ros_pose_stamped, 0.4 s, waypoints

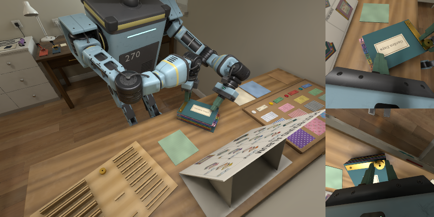R 408 66 72, 0 -1 -100, -38 92 -1, 31. L 549 99 66, -5 -69 -72, -95 25 -17, 0. Base. Camera 803 -449 600, -55 47 -69, 67 74 -3
right_pose: {position: {x: 0.4080, y: 0.0663, z: 0.0723}, orientation: {x: 0.195, y: -0.981, z: 0.004, w: 0.000}}
right_gripper: {position: 0.0307}
left_pose: {position: {x: 0.5486, y: 0.0991, z: 0.0663}, orientation: {x: 0.543, y: -0.751, z: 0.286, w: 0.243}}
left_gripper: {position: 0.0000}
base: {forward: 0.0000, left: 0.0000, turn_left: 0.000}

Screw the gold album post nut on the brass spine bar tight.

right_pose: {position: {x: 0.4084, y: 0.0671, z: 0.0719}, orientation: {x: 0.626, y: -0.780, z: 0.002, w: 0.003}}
left_pose: {position: {x: 0.5478, y: 0.0986, z: 0.0624}, orientation: {x: 0.546, y: -0.752, z: 0.281, w: 0.240}}
base: {forward: -0.0002, left: -0.0003, turn_left: 0.000}
